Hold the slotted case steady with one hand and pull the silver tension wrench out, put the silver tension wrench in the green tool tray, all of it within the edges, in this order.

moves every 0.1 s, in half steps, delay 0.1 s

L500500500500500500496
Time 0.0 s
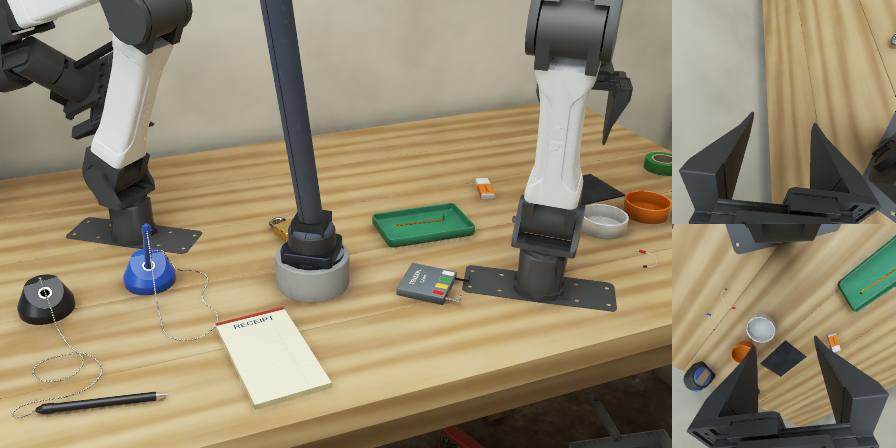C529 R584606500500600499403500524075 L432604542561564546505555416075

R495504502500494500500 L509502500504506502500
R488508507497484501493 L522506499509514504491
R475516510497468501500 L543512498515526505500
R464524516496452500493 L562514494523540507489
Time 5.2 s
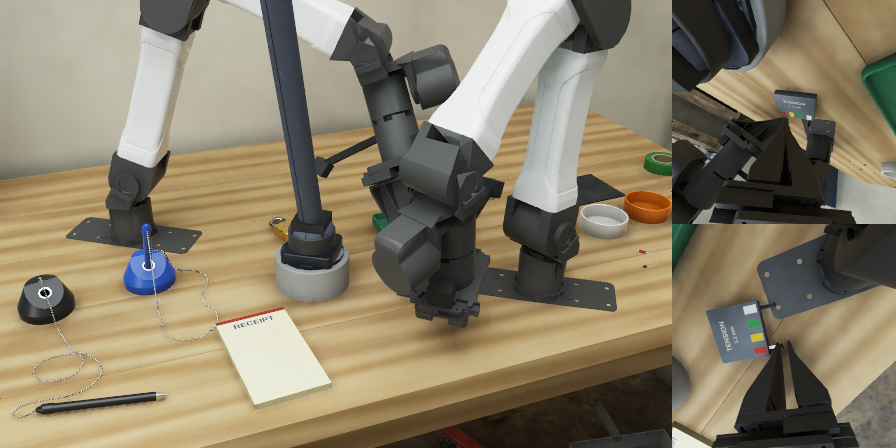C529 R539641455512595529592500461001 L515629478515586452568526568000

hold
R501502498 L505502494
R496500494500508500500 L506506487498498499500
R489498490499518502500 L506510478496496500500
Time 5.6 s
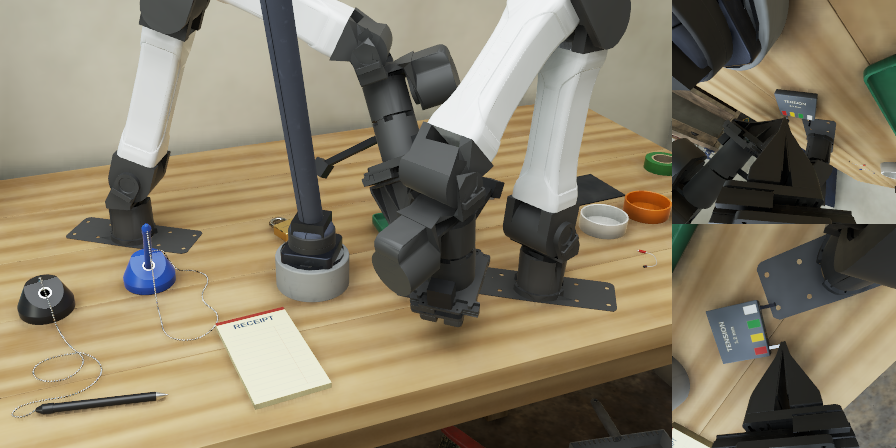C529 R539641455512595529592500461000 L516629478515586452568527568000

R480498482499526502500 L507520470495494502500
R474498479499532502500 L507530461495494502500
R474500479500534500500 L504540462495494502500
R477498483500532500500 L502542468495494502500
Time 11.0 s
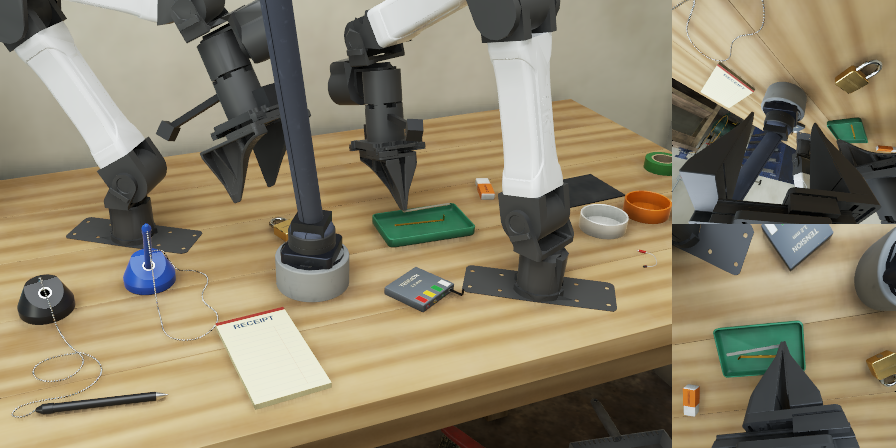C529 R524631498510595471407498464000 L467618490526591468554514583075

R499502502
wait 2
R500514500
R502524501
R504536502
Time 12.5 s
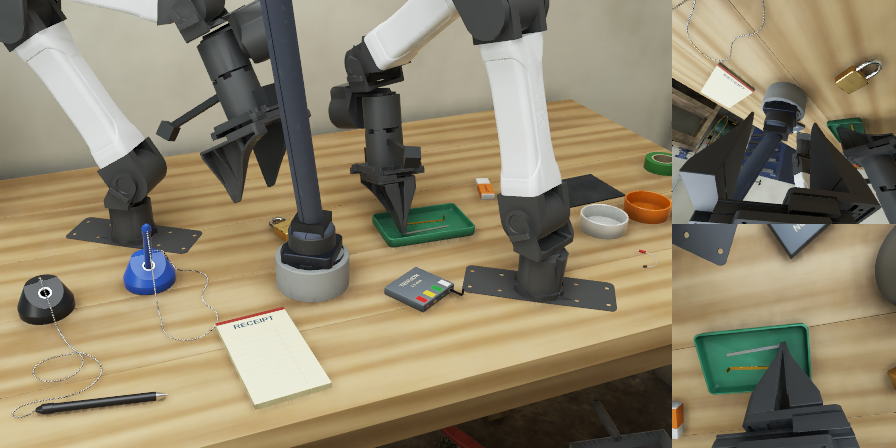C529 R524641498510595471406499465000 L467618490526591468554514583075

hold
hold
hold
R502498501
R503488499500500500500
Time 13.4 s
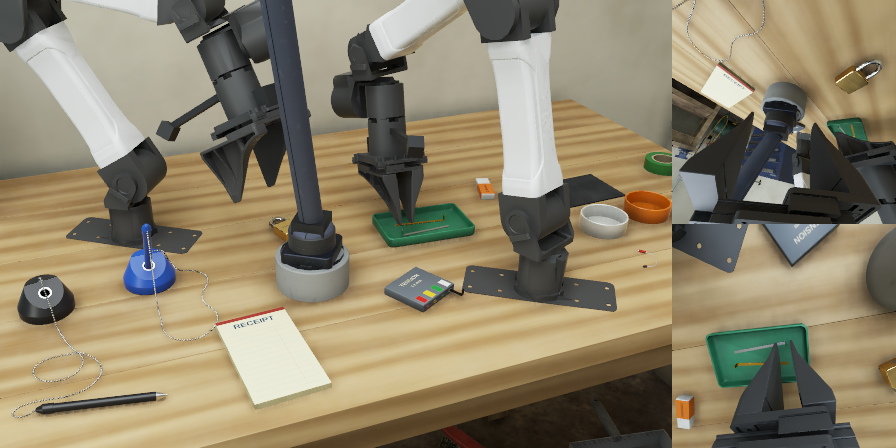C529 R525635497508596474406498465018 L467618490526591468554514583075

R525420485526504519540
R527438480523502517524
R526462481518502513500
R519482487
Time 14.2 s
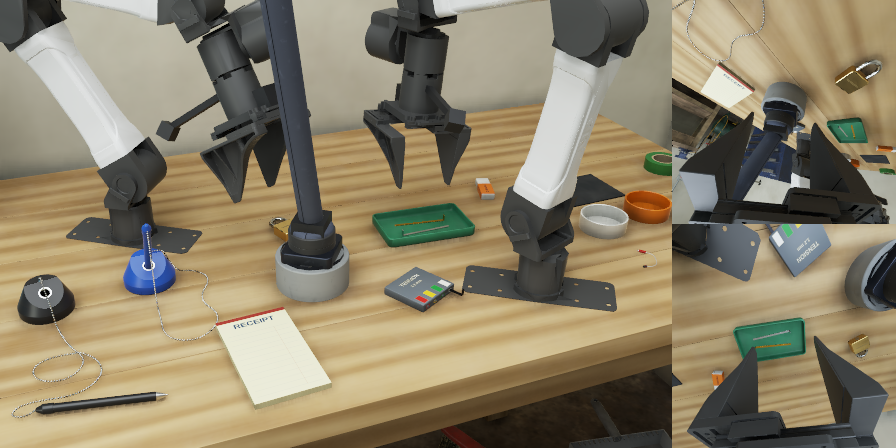C529 R530619493492599494406490466075 L467618490526591468554514583075

hold
hold
hold
hold
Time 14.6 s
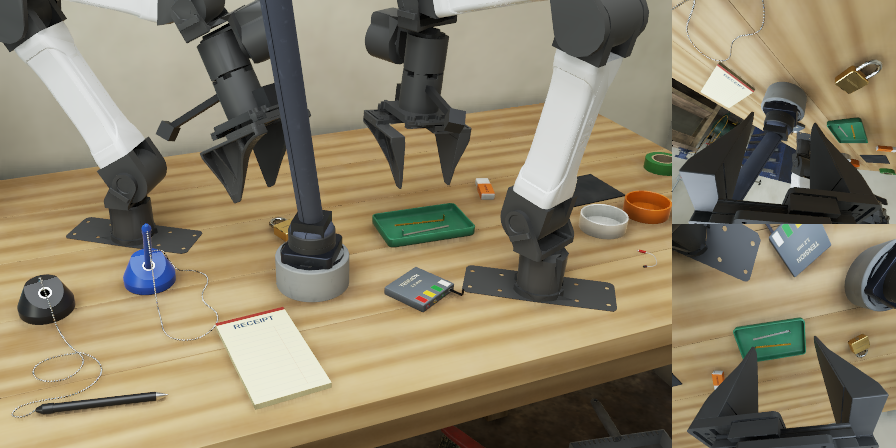C529 R530619493492599493406490466075 L467618490526591468554514583075

hold
hold
hold
hold
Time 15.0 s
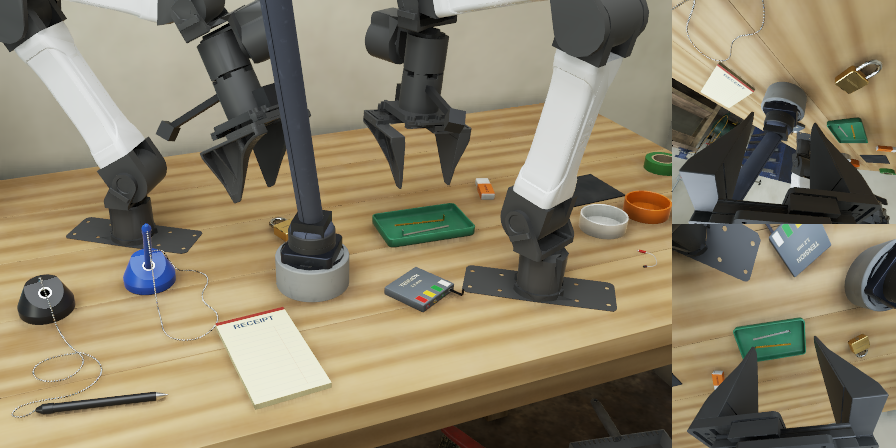C529 R530619493492599493406490466075 L467618490526591468554514583075

done
